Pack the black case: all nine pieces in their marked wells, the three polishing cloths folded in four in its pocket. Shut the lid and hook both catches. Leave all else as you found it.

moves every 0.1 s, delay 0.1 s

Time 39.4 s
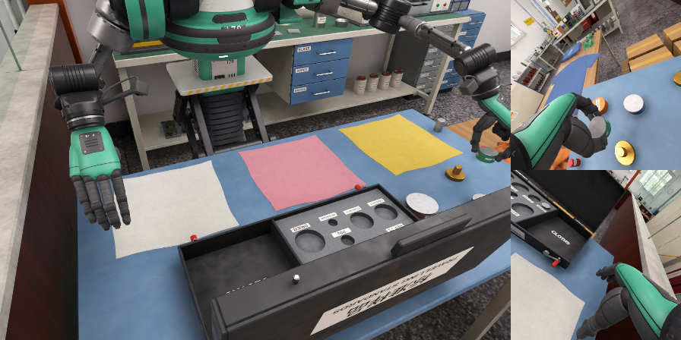C537 R437604365501600501540500409096t515488623i521606624m504606625r487607622l472604602e386595449 L640611415501600500424501565036t515479624i523429625m506429625r490457556l478458551e599556514

L460493471500507500500
L460494471500507501500
L460496471500508501500
L460496470500508500500
L460497470500508500500e495508476
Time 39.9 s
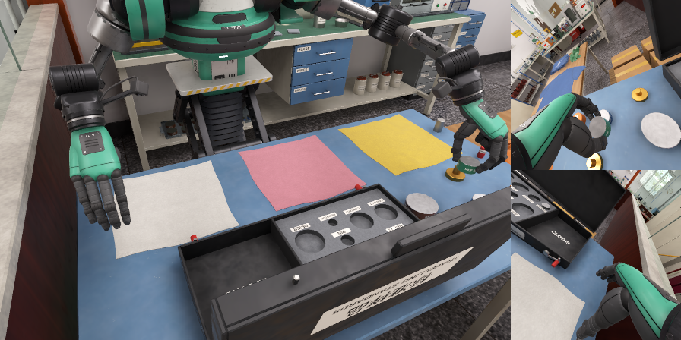C537 R437604365501600501540500409096t515488623i521606624m504606625r487607622l472604602e386595449 L617608398500600500434500575036t515479624i523429625m506429625r490457556l478458551e597563502

L460497470499509500500
L460497471499509500500
L460498471500509500500
L460498471500508500500
L460499471500508500500
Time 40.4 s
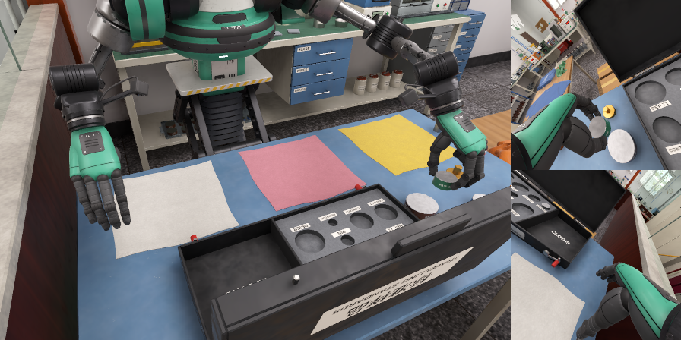C537 R437604365501600501540500409096t515488623i521606624m504606625r487607622l472604602e386595449 L598608385500600500445500584036t515479624i523429625m506429625r490457556l478458551e594566491

L461499470499508500500
L461500470500508500500
L460500471500507500500e484501470
L460500471500507500500
L460500470499506500500
